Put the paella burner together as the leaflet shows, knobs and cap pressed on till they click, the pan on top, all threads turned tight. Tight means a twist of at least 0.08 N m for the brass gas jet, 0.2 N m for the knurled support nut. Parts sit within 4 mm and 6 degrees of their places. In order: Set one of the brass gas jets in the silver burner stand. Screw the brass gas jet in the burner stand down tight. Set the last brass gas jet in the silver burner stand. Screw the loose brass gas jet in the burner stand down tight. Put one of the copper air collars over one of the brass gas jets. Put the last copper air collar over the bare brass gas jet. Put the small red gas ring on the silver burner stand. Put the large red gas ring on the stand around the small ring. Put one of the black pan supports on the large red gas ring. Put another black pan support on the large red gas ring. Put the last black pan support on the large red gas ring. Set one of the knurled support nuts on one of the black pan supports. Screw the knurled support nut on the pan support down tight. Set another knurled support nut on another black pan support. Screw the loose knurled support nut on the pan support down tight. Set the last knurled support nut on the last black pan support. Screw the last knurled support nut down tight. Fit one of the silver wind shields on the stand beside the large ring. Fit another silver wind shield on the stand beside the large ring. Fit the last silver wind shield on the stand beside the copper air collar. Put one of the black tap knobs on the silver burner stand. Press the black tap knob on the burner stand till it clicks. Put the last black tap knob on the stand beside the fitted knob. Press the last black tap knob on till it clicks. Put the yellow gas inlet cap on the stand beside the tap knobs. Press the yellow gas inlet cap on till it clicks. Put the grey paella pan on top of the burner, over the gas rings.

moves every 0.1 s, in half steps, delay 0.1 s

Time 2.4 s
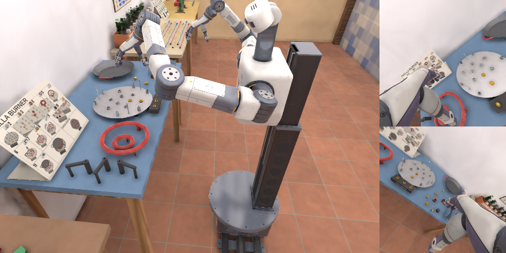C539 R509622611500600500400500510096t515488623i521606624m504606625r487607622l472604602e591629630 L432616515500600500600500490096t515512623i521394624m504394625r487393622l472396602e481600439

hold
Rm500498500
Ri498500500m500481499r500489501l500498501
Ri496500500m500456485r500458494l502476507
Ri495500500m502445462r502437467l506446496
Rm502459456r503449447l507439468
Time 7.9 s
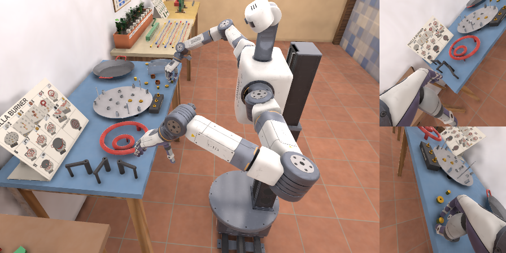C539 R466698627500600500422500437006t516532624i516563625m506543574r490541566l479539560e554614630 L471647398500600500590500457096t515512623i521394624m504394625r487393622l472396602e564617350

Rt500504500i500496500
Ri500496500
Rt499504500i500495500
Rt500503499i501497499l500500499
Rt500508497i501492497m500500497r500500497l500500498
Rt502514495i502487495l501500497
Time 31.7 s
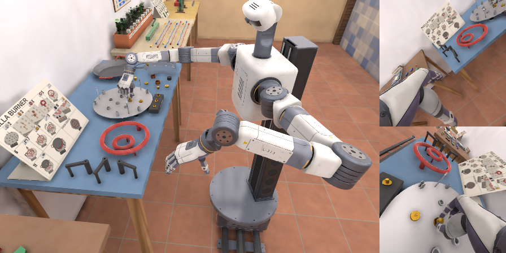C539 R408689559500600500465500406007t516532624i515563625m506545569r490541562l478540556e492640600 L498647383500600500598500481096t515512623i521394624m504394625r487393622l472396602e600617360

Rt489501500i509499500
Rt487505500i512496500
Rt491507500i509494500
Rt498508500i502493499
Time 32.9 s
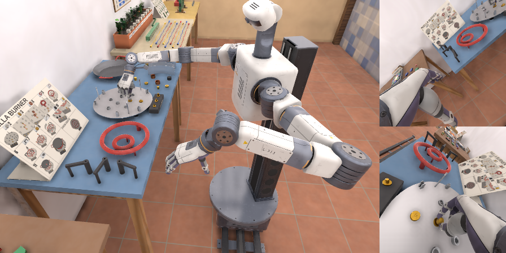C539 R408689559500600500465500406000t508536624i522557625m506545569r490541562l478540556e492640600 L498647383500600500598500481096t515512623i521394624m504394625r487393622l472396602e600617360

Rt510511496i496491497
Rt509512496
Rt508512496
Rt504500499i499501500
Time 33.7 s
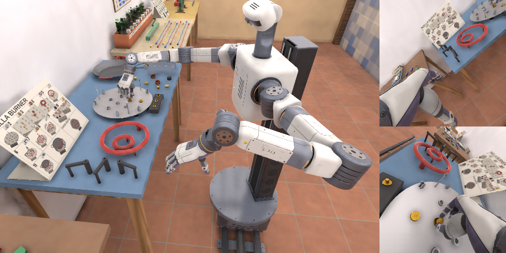C539 R408689559500600500465500406008t516531624i515563626m506545569r490541562l478540556e492640600 L498647383500600500598500481096t515512623i521394624m504394625r487393622l472396602e600617360

Rt488504500i511497500
Rt489506500i511494500
Rt495507499i505493499
Rt503509499i499491498
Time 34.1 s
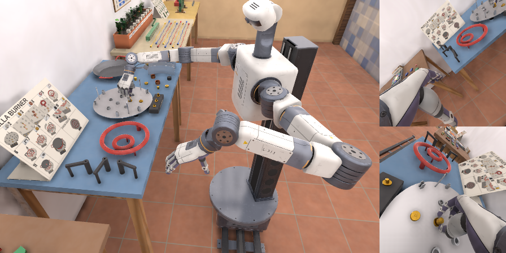C539 R408689559500600500465500406003t503534625i528560626m506545569r490541562l478540556e492640600 L498647383500600500598500481096t515512623i521394624m504394625r487393622l472396602e600617360

Rt508511498i494489497
Rt510508499
Ri496494498
Rt510507498
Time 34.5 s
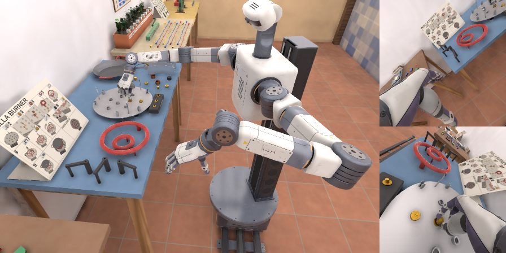C539 R408689559500600500465500406000t506538624i524555625m506545569r490541562l478540556e492640600 L498647383500600500598500481096t515512623i521394624m504394625r487393622l472396602e600617360

Ri497494497
Rt510509497i496493497
Rt510510497
Rt510511496i496492496
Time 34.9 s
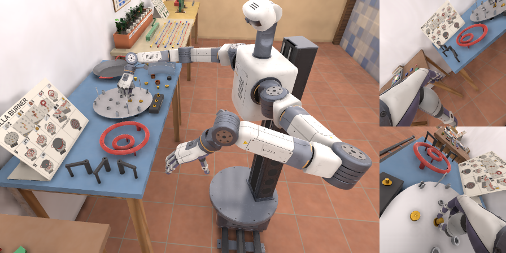C539 R408689559500600500465500406001t509535624i521557625m506545569r490541562l478540556e492640600 L498647383500600500598500481096t515512623i521394624m504394625r487393622l472396602e600617360

Ri497491496
Rt508512496
Rt504500499i498501500
Rt503498499i499503500
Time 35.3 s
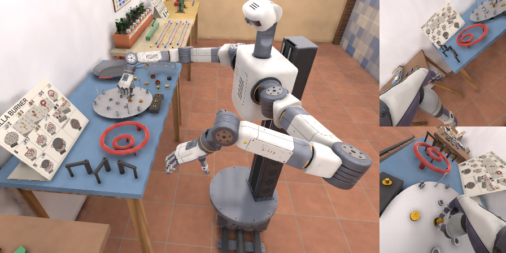C539 R408689559500600500465500406003t514534624i516560625m506545569r490541562l478540556e492640599 L498647383500600500598500481096t515512623i521394624m504394625r487393622l472396602e600617360

Rt502496499i499505500
Rt499497500i500504500
Rt494499500i505502500
Rt489502500i510498500
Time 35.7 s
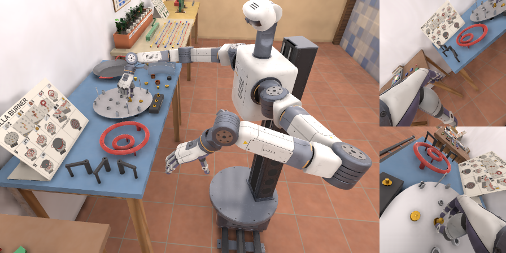C539 R408689559500600500465500406010t516530624i516564625m506545569r490541562l478540556e492640600 L498647383500600500598500481096t515512623i521394624m504394625r487393622l472396602e600617360

Rt488506500i512494500
Rt492507500i507493500
Rt500508500i501492499
Rt506510499i495490497
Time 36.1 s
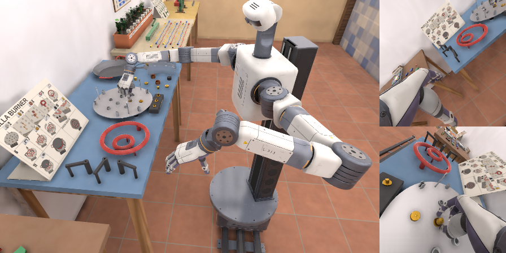C539 R408689559500600500465500406001t503536624i528558625m506545569r490541562l478540556e492640600 L498647383500600500598500481096t515512623i521394624m504394625r487393622l472396602e600617360

Rt509511498i494489496
Rt510507499i496493498
Ri497494498
Rt510507498i497494497
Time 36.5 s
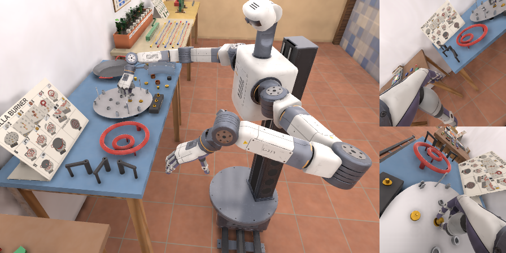C539 R408689559500600500465500406000t506537624i524555625m506545569r490541562l478540556e492640600 L498647383500600500598500481096t515512623i521394624m504394625r487393622l472396602e600617360

Rt510508498i496493497
R500502500t511509497i496493497
Ri496492497
Rt509511496i496491497
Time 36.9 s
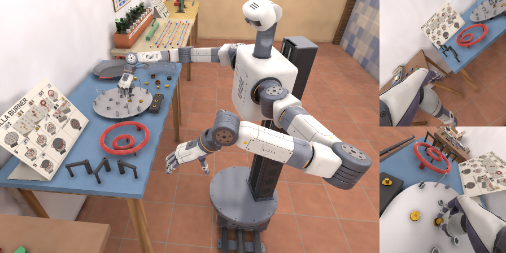C539 R408689559500600500465500406002t510535625i520558625m506545569r490541562l478540556e492640600 L498647383500600500598500481096t515512623i521394624m504394625r487393622l472396602e600617360

Rt509512496
hold
Rt503499500i500501500
Rt501496499i499504499
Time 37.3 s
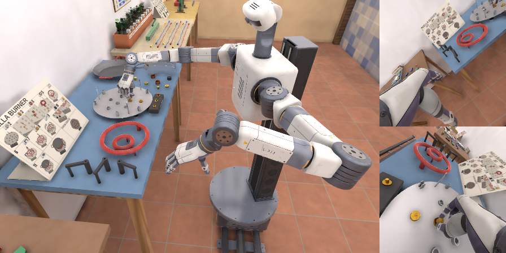C539 R407689559500600500465500406004t516534625i515560626m506545569r490541562l478540556e492640599 L498647383500600500598500481096t515512623i521394624m504394625r487393622l472396602e600617360

Rt500496499i499504499
Rt496498500i503503500
Rt491501500i508500500
Rt488504500i512496500
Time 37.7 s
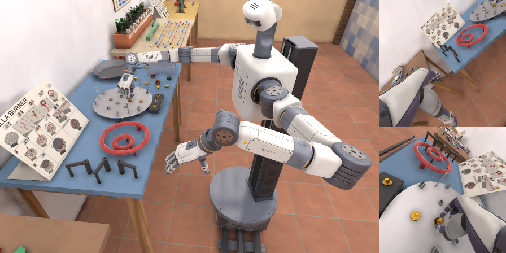C539 R408689559500600500465500406009t514530624i517564625m506545569r490541562l478540556e492640600 L498647383500600500598500481096t515512623i521394624m504394625r487393622l472396602e600617360

Rt489506500i510495500
Rt496507500i503493500
Rt504510499i497491498
Rt509511498i494488497
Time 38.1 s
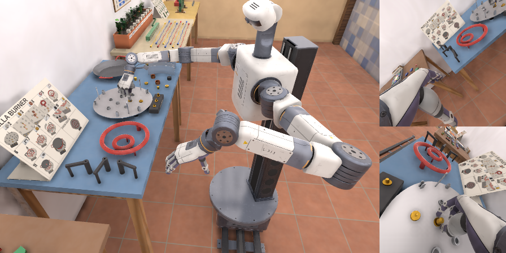C539 R408689559500600500465500406000t503537624i527558625m506545569r490541562l478540556e492640600 L498647383500600500598500481096t515512623i521394624m504394625r487393622l472396602e600617360

Rt510507499i496492498
Ri497493498
Rt510507498i497494497
Ri496493497
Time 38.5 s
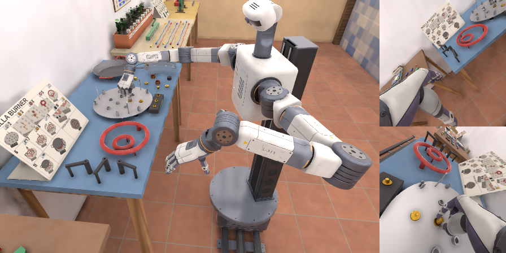C539 R408689559500600500465500406000t506537624i524556625m506545569r490541562l478540556e492640600 L498647383500600500598500481096t515512623i521394624m504394625r487393622l472396602e600617360

Rt511509497i496493496
Ri496492497
Rt510511496i496491496
Rt509511496
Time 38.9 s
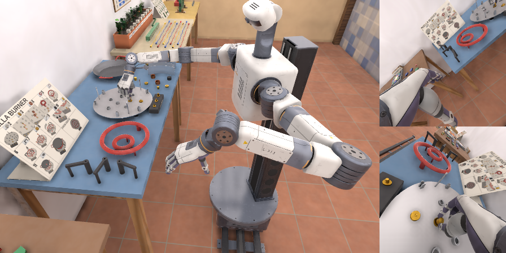C539 R408689559500600500465500406002t511535625i520559626m506545569r490541562l478540556e492640599 L498647383500600500598500481096t515512623i521394624m504394625r487393622l472396602e600617360

Rt508512496
Rt504500500i499501500
Rt502497500i499503500
Rt501496500i499504500
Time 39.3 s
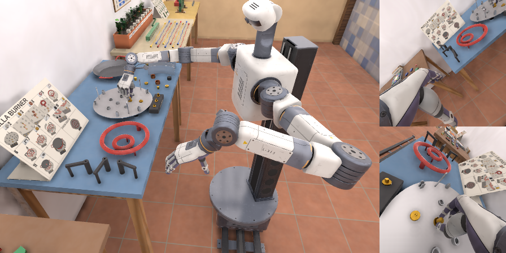C539 R407689559500600500465500406005t516533625i516561626m506545569r490541562l478540556e492640599 L498647383500600500598500481096t515512623i521394624m504394625r487393622l472396602e600617360

Rt498497499i501503499
Rt493499500i506501500
Rt488503500i510498500
Rt488506500i511495500
